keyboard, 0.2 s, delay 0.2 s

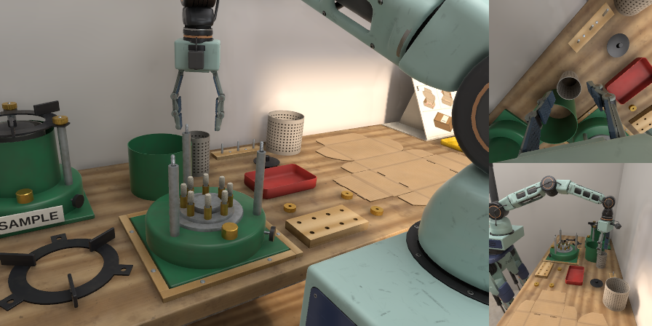R -94 267 880, 1 100 0, 100 -1 1, 78. Base. Camera 398, 2 39 92, 100 -5 0

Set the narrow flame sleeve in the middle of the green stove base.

> a1 f9 w1
